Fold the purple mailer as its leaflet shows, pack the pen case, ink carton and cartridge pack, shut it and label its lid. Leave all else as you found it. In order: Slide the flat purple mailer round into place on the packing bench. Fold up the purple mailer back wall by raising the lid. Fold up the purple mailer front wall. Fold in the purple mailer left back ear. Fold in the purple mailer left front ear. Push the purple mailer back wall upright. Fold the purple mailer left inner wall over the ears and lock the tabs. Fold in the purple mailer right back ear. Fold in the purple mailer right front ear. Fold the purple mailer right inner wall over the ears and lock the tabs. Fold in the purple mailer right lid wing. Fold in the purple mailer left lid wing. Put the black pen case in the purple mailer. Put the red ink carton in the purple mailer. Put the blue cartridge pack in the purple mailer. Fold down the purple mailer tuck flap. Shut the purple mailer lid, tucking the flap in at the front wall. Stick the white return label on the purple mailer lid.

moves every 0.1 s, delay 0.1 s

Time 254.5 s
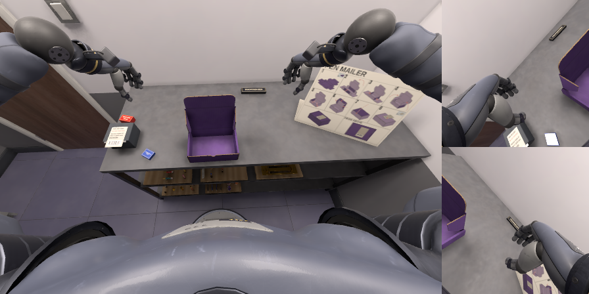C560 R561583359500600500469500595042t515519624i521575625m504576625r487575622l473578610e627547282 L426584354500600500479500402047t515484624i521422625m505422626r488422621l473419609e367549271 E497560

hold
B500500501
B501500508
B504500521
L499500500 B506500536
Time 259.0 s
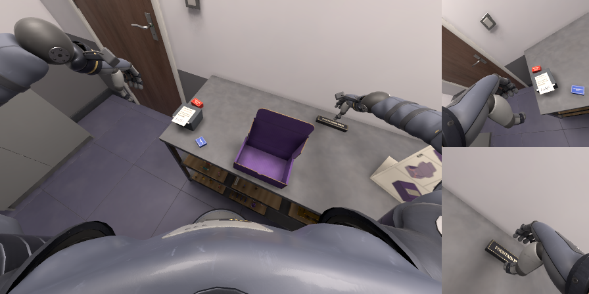C560 R648639379507599513545486588062t515508624i521586625m504585625r487586622l473589609e627563279 L426584353500600500479500402047t515484624i521422625m505422626r488422621l473419609e367549271 E497560

R508504502501502499500
hold
hold
hold
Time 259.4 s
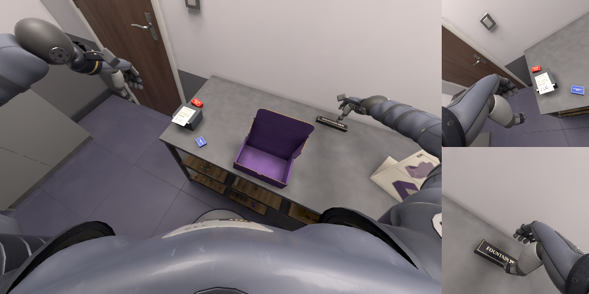C560 R652641380508599514548484586063t515508624i521586625m504585625r487586622l473589609e626564280 L426584353500600500479500402047t515484624i521422625m505422626r488422621l473419609e367549271 E497560

hold
hold
hold
R500499499
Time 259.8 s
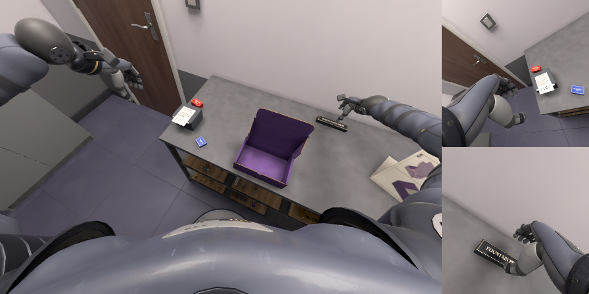C560 R652641380508599514548484586063t515508624i521586625m504585625r487586622l473589609e626564280 L426584353500600500479500402047t515484624i521422625m505422626r488422621l473419609e367549271 E497560

hold
hold
hold
R500517500
R501534499500501500500
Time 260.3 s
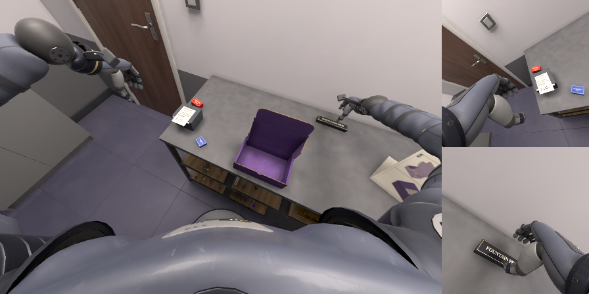C560 R652641380508599514548484586063t515508624i521586625m504585625r487586622l473589609e626564280 L426584353500600500479500402047t515484624i521422625m505422626r488422621l473419609e367549271 E497560

R501539500
R501534500
R500524500
R500514500
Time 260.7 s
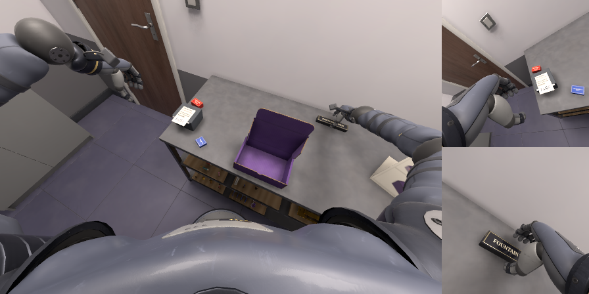C560 R653656380508599513549485586063t515508624i521586625m504585625r487586622l473589609e621572284 L426584353500600500479500402047t515484624i521422625m505422626r488422621l473419609e367549271 E497560

R500506500
hold
Rt501505500i500495500m500495500r500495500l500497500
hold
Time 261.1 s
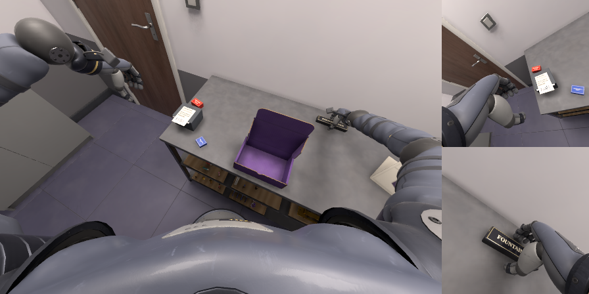C560 R653659380508599514549484586062t514509624i521586625m504585625r487586622l473589609e619575286 L426584353500600500479500402047t515484624i521422625m505422626r488422621l473419609e367549271 E497560

Ri500495500m500495500r500495500l499497500
Rt500505500i500495500m500495500r500495500l499497500
Ri500495500m500495500r500495500l500496500
Rt500504500i500495500m500495500r500495500
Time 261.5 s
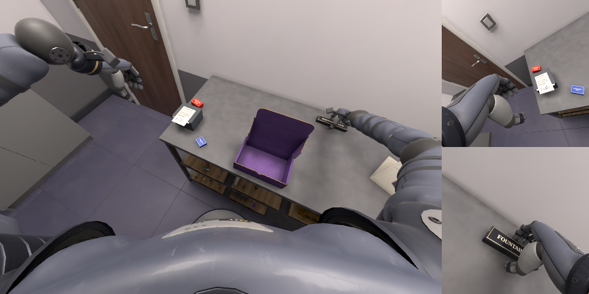C560 R653659380508599513549485586053t515512624i521580625m504579625r487580622l472584610e619575286 L426584353500600500479500402047t515484624i521422625m505422626r488422621l473419609e367549271 E497560

Rt500504500i500495500m500495500r500494500l500497500
Rt500504500i500495500m500495500r500494500l500497500
Rt500505500i500495500m500495500r500494500l500497500
Rt500505500i500495500m500495500r500494500l500497500
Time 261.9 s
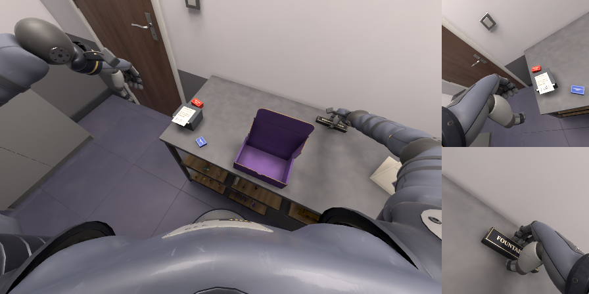C560 R653659380508599513549484586042t515516624i521573625m504573625r487573622l473580610e619575286 L426584353500600500479500402047t515484624i521422625m505422626r488422621l473419609e367549271 E497560

Rt500501500i500495500m500495500r500494500l500497500
Ri500499500m500499500r500498499l500495500
Rt500506499i500498499r501498499l500490500
Rt501512498i499496499m501499499
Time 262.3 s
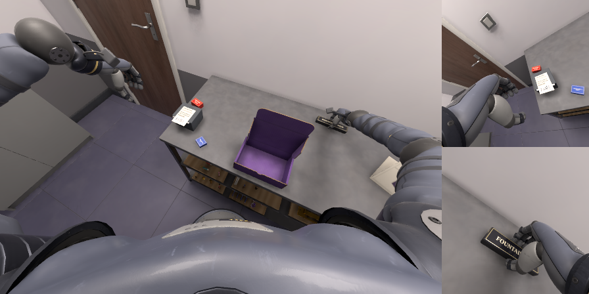C560 R653659380508599514549484586038t515516625i521569626m504569626r487568622l473575610e619575286 L426584353500600500479500402047t515484624i521422625m505422626r488422621l473419609e367549271 E497560

Rt501514498i499495499m501498499
Rm500497499
Ri500493499m500496499l500498500
hold
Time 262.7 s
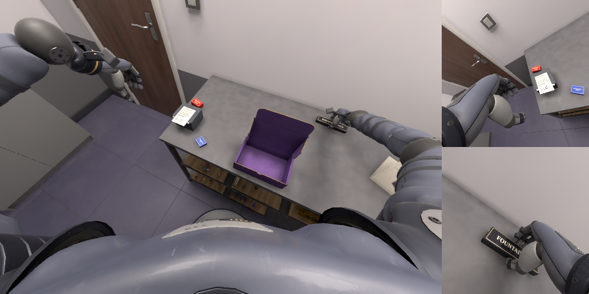C560 R653659380508599513549484586036t515518624i521569626m504569625r488569622l473566610e619575286 L426584353500600500479500402047t515484624i521422625m505422626r488422621l473419609e367549271 E497560

Rt500513498
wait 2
R500478500
R500455500e520470485
R498444498
R492447495
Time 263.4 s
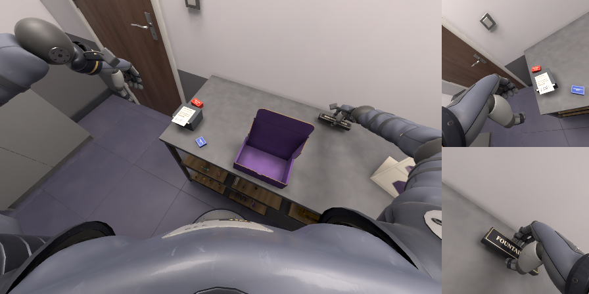C561 R653650380508599514549484586036t515518624i521569626m504569625r488569622l473565610e623569282 L426584353500600500479500402047t515484624i521422625m505422626r488422621l473419609e367549270 E497560

R485452493500497500500
R478459491500494501500
R471464488500492501500
R466467485500490500500
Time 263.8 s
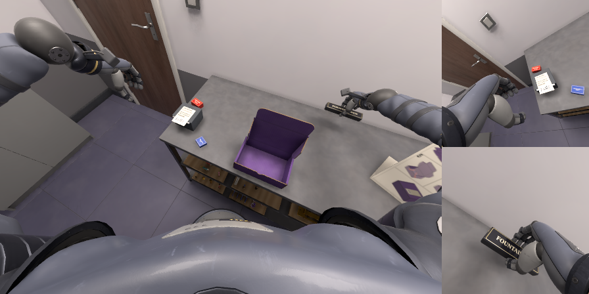C560 R647630377507599514545484588036t515518624i521569626m504569625r488569622l473565610e631559273 L426584353500600500479500402047t515484624i521422625m505422626r488422621l473419609e367549271 E497560

R462469483500489500500
R460469482500489500500
R459470481499489501500
R459470482499489501500
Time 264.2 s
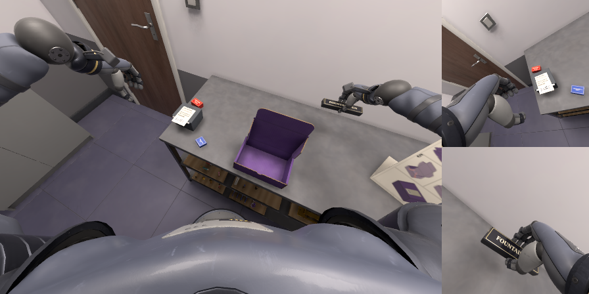C560 R631616370506599515531484594036t515518624i521569626m504569625r488569622l473565610e635553262 L426584353500600500479500402047t515484624i521422625m505422626r488422621l473419609e367549271 E497560

R459470482500489501500
R459470482500489500500
R459470482500489500500
R459470482499489501500
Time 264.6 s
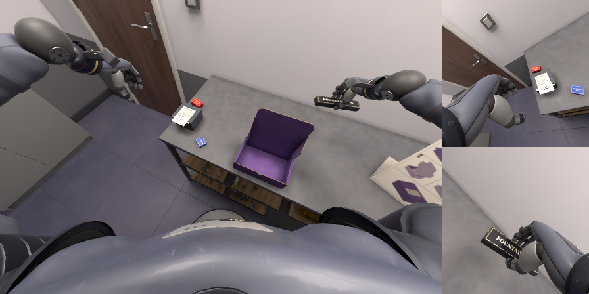C560 R613603362503599516516484597036t515518624i521569626m504569625r488569622l473565610e636550255 L426584353500600500479500402047t515484624i521422625m505422626r488422621l473419609e367549271 E497560

R459470482499489501500
R459471482500489501500
R459471482500489500500
R462472483499490500500
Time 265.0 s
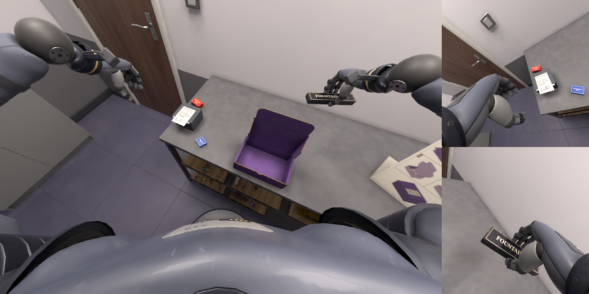C560 R595590354500599516500484599036t515518624i521569626m504569625r488569622l473565610e637548253 L426584353500600500479500402047t515484624i521422625m505422626r488422621l473419609e367549271 E497560

R476482490t499513498
R492494497500498501500
hold
hold
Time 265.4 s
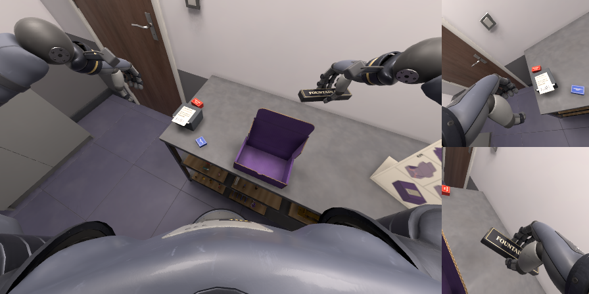C560 R584582349499599516491484598036t515518624i521569626m504569625r488569622l473565610e637548254 L426584353500600500479500402047t515484624i521422625m505422626r488422621l473419609e367549271 E497560

hold
hold
B500500498
B500500493
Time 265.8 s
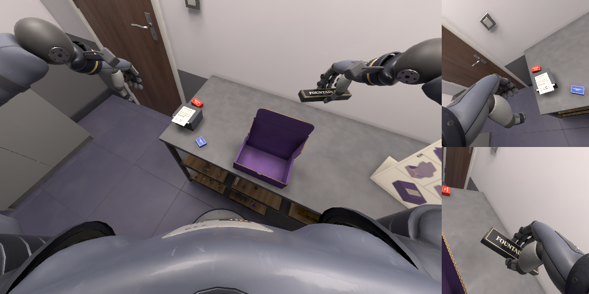C560 R584582350498599516491484598036t515518624i521569626m504569625r488569622l473565610e636548254 L426584353500600500479500402047t515484624i521422625m505422626r488422621l473419609e367549271 E497560

B500500486
B500500478
L502500500 B500500470
B500500463
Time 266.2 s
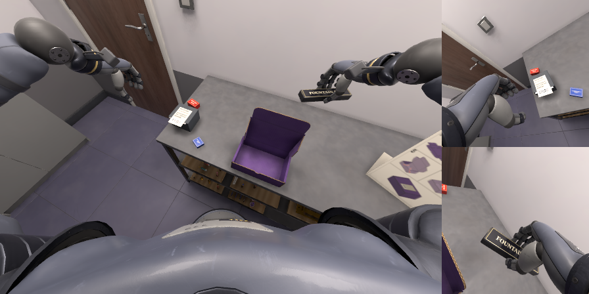C560 R585582350498599516491484598036t515518624i521569626m504569625r488569622l473565610e637548254 L426584353500600500479500402047t515484624i521422625m505422626r488422621l473419609e367549271 E497560

R501500499 B500500456
B500500450
B500500444
L501499500 B500500439
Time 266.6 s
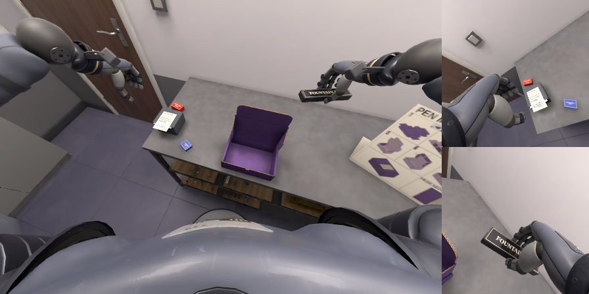C560 R585582349498599516491484598036t515518624i521569626m504569625r488569622l473565610e637548253 L426584353500600500479500402047t515484624i521422625m505422626r488422621l473419609e367549271 E497560

R501499499 B500500434
B500500430
B500500426
B500500422
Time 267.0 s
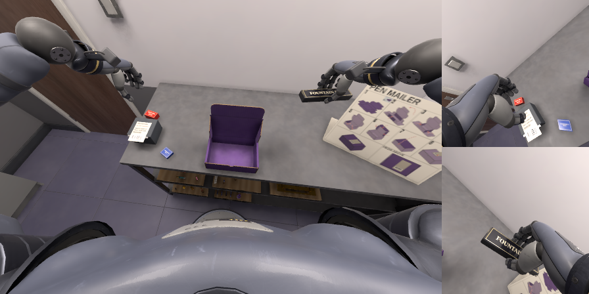C560 R585582349498599516491484598036t515518624i521569626m504569625r488569622l473565610e637547253 L427584354500600500479500402047t515484624i521422625m505422626r488422621l473419609e367549271 E497560

Ri500494498r499499500 L500500500 B500500420
L501500500 B500500418
B500500417
B500500416
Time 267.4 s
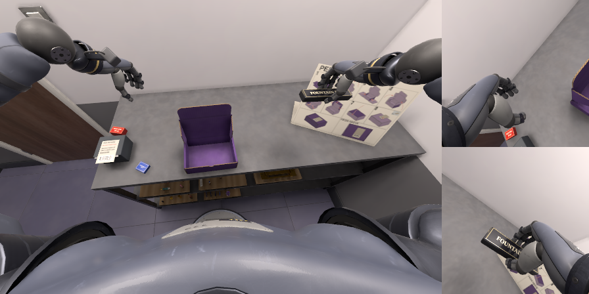C560 R585582349498599516491484598036t515518624i521569625m504569625r487569622l473565610e637547253 L427584354500600500479500402047t515484624i521422625m505422626r488422621l473419609e367549271 E497560

B500500416
B500500417
B500500419
B500500421
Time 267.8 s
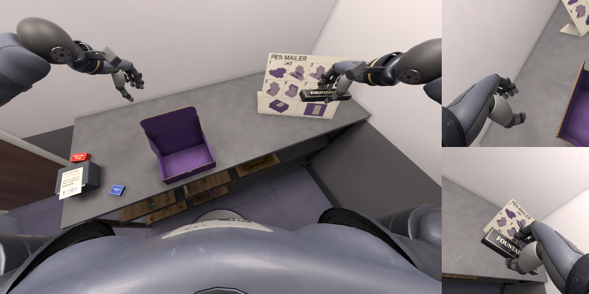C560 R585582349498599516491484598036t515518624i521569625m504569625r487569622l473565610e636547253 L427584354500600500479500402047t515484624i521422625m505422626r488422621l473419609e367549271 E497560

B500500424
B500500428
B500500433
L499500499 B500500437
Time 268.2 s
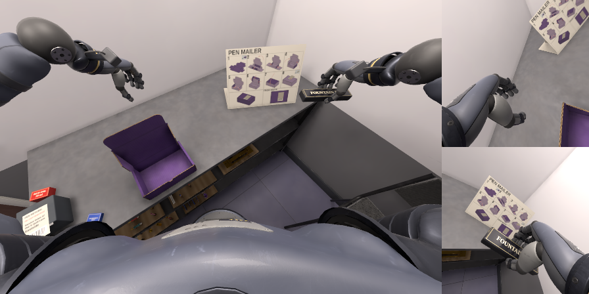C560 R585582349498599516491484598036t515518624i521569625m504569625r487569622l473565610e636547253 L427584354500600500479500402047t515484624i521422625m505422626r488422621l473419609e367549271 E497560

B500500442
R499500500 B500500448
B500500455
L499500500 B500500461
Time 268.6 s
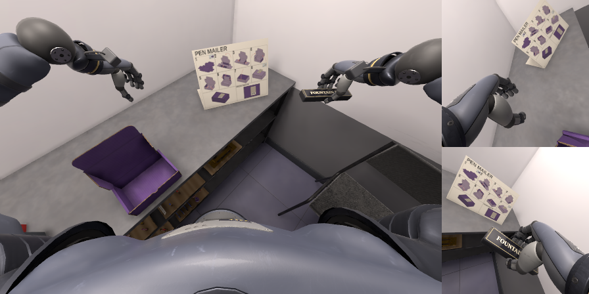C560 R585582349498599516491484598036t515518624i521569625m504569625r487569622l473565610e636547253 L427584354500600500479500402047t515484624i521422625m505422626r488422621l473419609e367549271 E497560

B500500468
R499499500 L498500499 B500500475
B500500483
R498499501 B500500490
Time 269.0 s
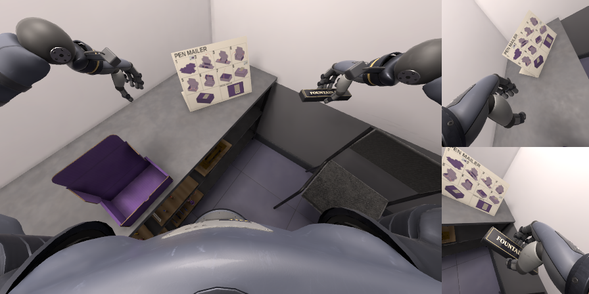C560 R585582349498599516491484598036t515518624i521569625m504569625r487569622l473565610e636547253 L426584354500600500479500402047t515484624i521422625m505422626r488422621l473419609e367549271 E497560

Rt500513498r501498499 B497500496
L499500500 B488500500
B474500500
B459500500
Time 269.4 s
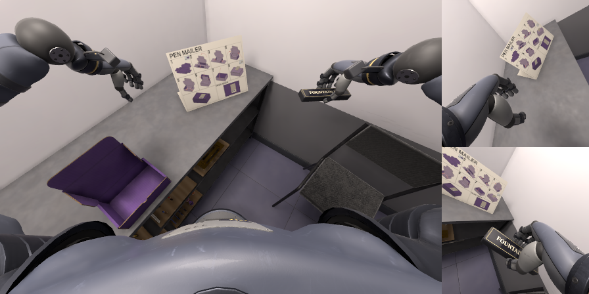C561 R584582349498599515491485598036t515518624i521569625m504569625r487569622l473565610e636547253 L426585353500600500479500402047t515484624i521422625m505422626r488422621l473419609e367549269 E497560

B449500499
B444500499
B445500499
B450500499
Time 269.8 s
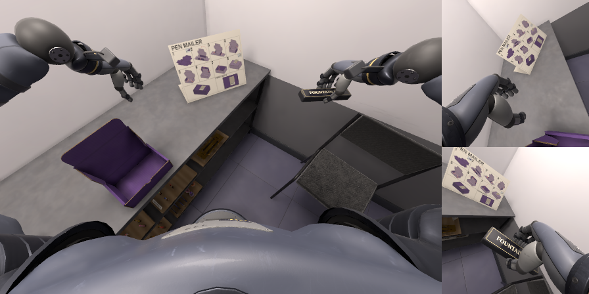C560 R584582350498599516491484598036t515518624i521569625m504569625r487569622l473565610e636548255 L426584354500600500479500402047t515484624i521422625m505422626r488422621l473419609e367549271 E497560

B460500499
B474500499
B489500501
R500502504 B499500507
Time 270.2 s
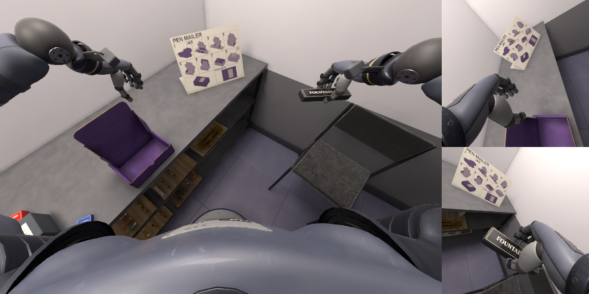C560 R584582350498599516491484598036t515518624i521569625m504569625r487569622l473565610e636548255 L426584354500600501479501402047t515484624i521422625m505422626r488422621l473419609e367549272 E497560

B501500518
B501500532
R498498498 L498499497 B500500544
R497497497 L497498495 B500500554
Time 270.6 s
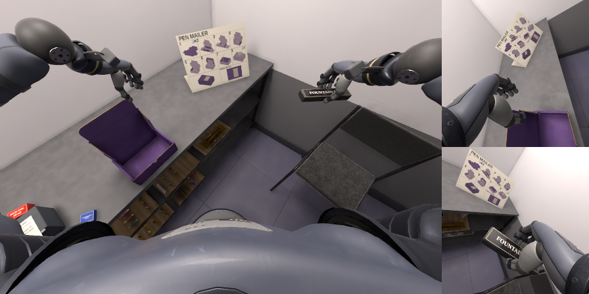C561 R584583349498599516491484598036t515518624i521569625m504569625r487569622l473565610e636547253 L426584353499600500479500402047t515484624i521422625m505422626r488422621l473419609e367549270 E497560

B500500562
B500500569
L500501501 B500500574
B500500576
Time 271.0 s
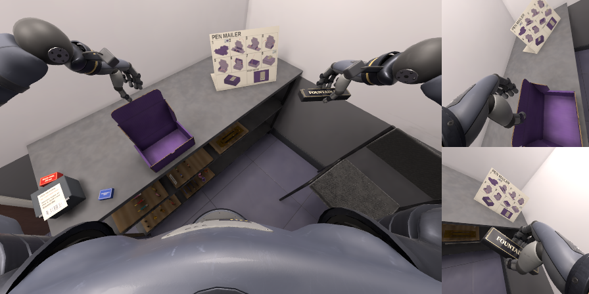C560 R584582350498599516491484598036t515518624i521569625m504569625r487569622l473565610e636548254 L426584353500600500479500402047t515484624i521422625m505422626r488422621l473419609e367549270 E497560

R499499499t501513498m499497499r500499500 B500500576
L499499499 B500500573
B500500568
B500500562
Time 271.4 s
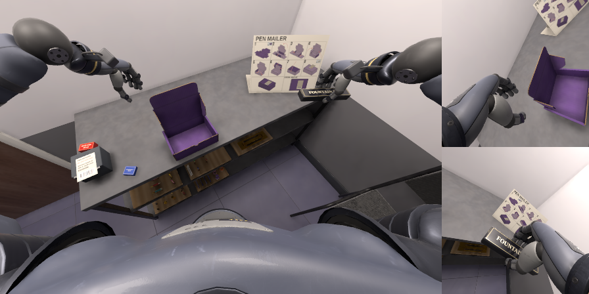C560 R584582350498599516491484598036t515518624i521569625m503569625r487569622l473565610e637548255 L426584353500600500479500402047t515484624i521422625m505422626r488422621l473419609e367549270 E497560

B500500553
R501499499 B500500543
L501500500 B500500531
R501499499 L502500500 B500500518
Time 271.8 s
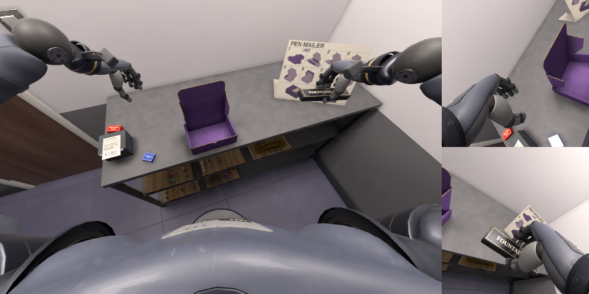C560 R584582350498599516491484598036t515518624i521569625m503569625r487569622l473565610e637548254 L426584353500600500479500402047t515484624i521422625m505422626r488422621l473419609e367549270 E497560

R502500499
L502499500
L502499500
hold
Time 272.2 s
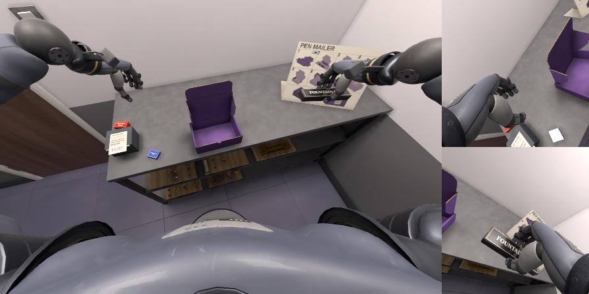C560 R584582350498599516491484598036t515518624i521569625m503569625r487569622l473565610e636548254 L426584353500600500479500402047t515484624i521422625m505422626r488422621l473419609e367549270 E497560

hold
R480511499500499500500
R461522499500497500500
R453527499500496500500
